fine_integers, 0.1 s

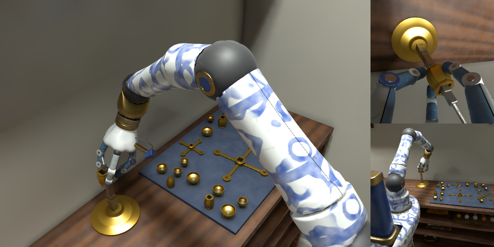R 632 27 162, 14 40 -90, 32 84 43, 34, tips 0 -19 147, 26 12 153, -25 13 153. Base. Camera 54 382 802, 53 -60 -60, -77 -64 -3
63237,2729,16249,5443,29499,6613,3404,0,-1891,14660,2559,1220,15269,-2458,1297,15276,0,0,0

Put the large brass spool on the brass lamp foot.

63253,2732,13522,5445,29463,6600,1886,0,-1905,14665,1532,1126,15045,-1465,1174,15049,5,7,4
